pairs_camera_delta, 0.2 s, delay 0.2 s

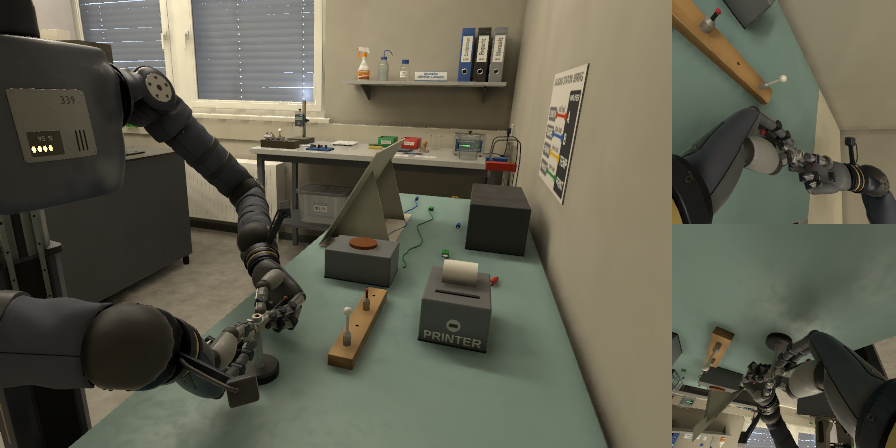R -123 153 564, 32 -26 91, -21 92 34, 10, tips 15 35 125, 24 59 126, 6 60 125, -10 41 57, -22 41 51. L -103 135 625, -20 28 -94, -82 -57 1, 4, tips 15 -37 124, 24 -55 126, 6 -57 125, -10 -43 56, -22 -42 50. Camera 1244, 2 -96 -29

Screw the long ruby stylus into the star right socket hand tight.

R: position x=-1 y=+0 z=+0 rotation rx=-16.4 ry=+13.8 rz=-47.1 grip=+2 thumb thumb_x=+0 thumb_y=-1 thumb_z=+0 index index_x=+0 index_y=+1 index_z=-1 middle middle_x=+0 middle_y=+0 middle_z=+0 ring ring_x=+0 ring_y=-1 ring_z=+4 little little_x=+1 little_y=-1 little_z=+3 | L: position x=+1 y=+2 z=+2 rotation rx=+0.2 ry=-0.2 rz=+0.1 grip=-4 thumb thumb_x=-1 thumb_y=-13 thumb_z=-4 index index_x=-1 index_y=+6 index_z=-2 middle middle_x=+0 middle_y=+6 middle_z=-2 ring ring_x=+0 ring_y=+0 ring_z=+0 little little_x=+1 little_y=+1 little_z=+1
